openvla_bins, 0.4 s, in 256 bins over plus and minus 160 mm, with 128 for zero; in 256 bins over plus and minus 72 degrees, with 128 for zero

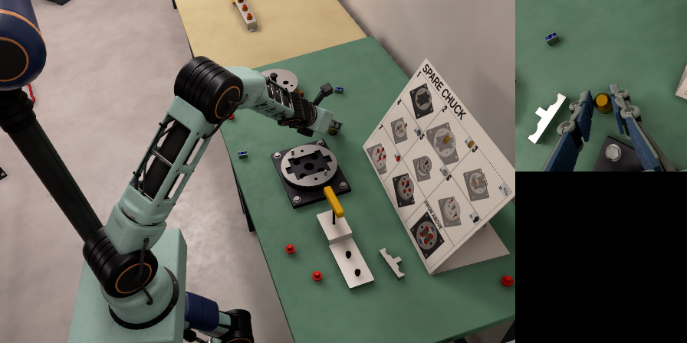R 211 -138 1389, 49 3 87, 79 40 -46, 25. Base. Camera 1015, -12 -66 -75

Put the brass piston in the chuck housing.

127 126 125 128 128 128 0 128 128 128
